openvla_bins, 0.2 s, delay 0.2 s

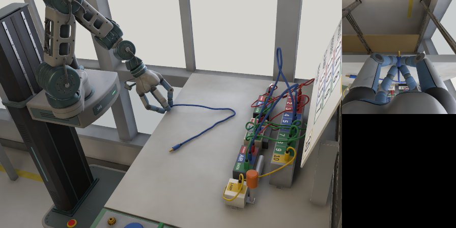R -20 -29 1335, 57 76 32, 79 -62 7, 16, tips 0 -19 157, 17 0 157, 0 16 157, -18 0 157. Base. Camera 1634, -12 -80 -59

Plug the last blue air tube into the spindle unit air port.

128 128 129 125 131 124 23 128 128 128 128 128 128 128 128 128 128 128 128 128 128 128
